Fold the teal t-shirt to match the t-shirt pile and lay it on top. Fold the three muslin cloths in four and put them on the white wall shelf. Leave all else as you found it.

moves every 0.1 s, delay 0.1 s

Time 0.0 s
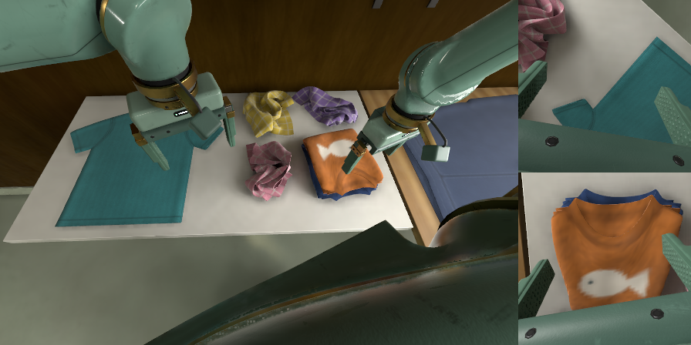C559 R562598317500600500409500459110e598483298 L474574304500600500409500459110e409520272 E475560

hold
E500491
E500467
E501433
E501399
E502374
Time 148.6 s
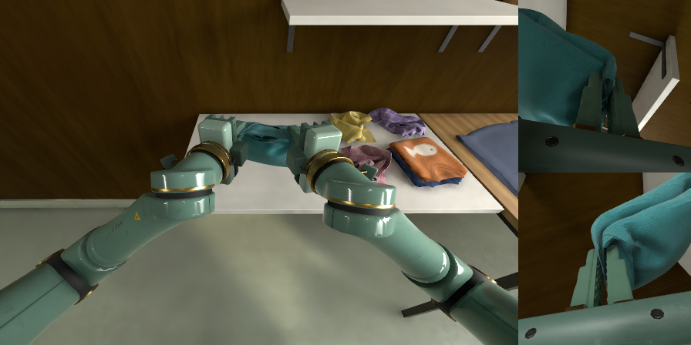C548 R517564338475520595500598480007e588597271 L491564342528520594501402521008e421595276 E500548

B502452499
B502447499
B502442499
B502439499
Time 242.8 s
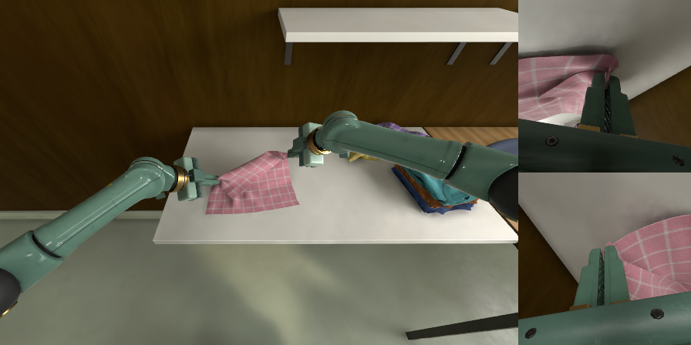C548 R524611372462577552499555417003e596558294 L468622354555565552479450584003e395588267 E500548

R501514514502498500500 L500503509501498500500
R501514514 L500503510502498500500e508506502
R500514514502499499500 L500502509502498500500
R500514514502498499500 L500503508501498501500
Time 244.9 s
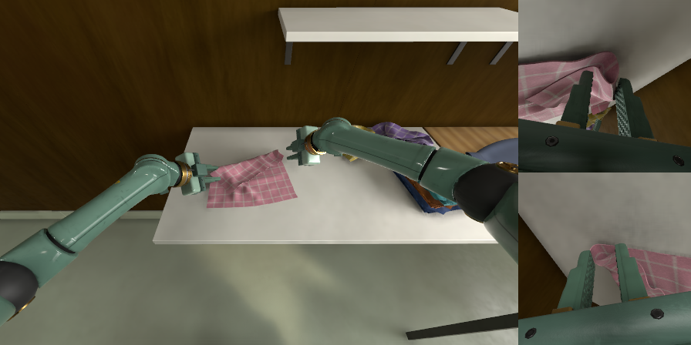C548 R526618381460575552504558419023e591561296 L467620360552563558475447581025e397589268 E500548

R505488490498500499500 L493488490497501502500
R503492488495500497500 L495491490494501505504
R502495486492500495500 L496493491491501508500
R500495483490500493504 L497493490489502509500
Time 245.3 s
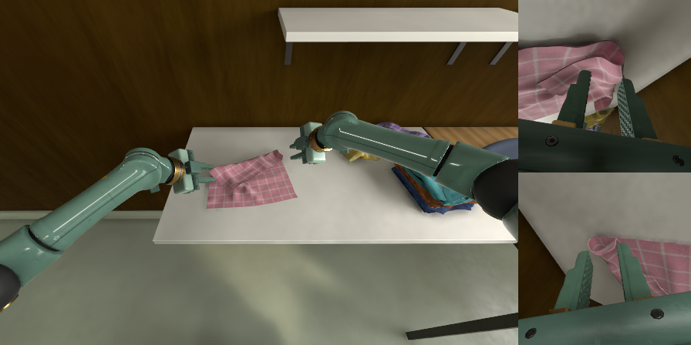C548 R528614377463580548506553415027e594557296 L464617356548571552479452585029e394585270 E500548

R500496479489500492500 L498493490487502510500
R500496477489501492500 L498494489487502510505
R500497476489501493500 L498494489487502510500
R500498476488500493504 L498495489487502510500
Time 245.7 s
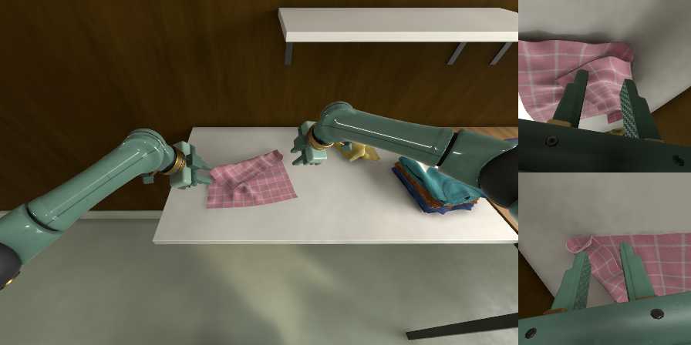C548 R528613368473590535510539408031e593553297 L463615351538585537487465593034e395578277 E500548

R500498476488500493500 L499496490487502510500
R500499477488500493500 L500497489488502511500
R499500478489500492500e490488506 L500498489489502511500
R498503479490500492500e488489506 L500501489489502511503
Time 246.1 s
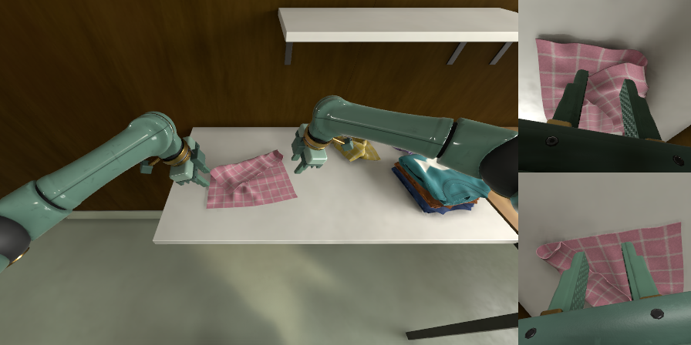C548 R528613358482596520513523403035e591548299 L463614347526594521494480598034e399573284 E500548

R497507481491499492500 L501506490490502511500
R497512482491498492500 L503511490491502512500
R496517482491498492500 L505515490492502512500
R495519483492499493500 L505517490492502512500
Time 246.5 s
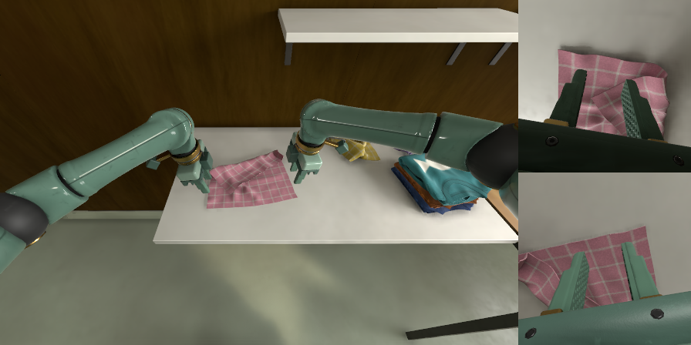C548 R527618351493599508517509402035e585548301 L464618343510599507499493600037e405570290 E500548

R495517486493499494500 L504515492494502509500
R497512490495499496500 L503511494496501506500
L501505496498501503500
R499501498499500499500
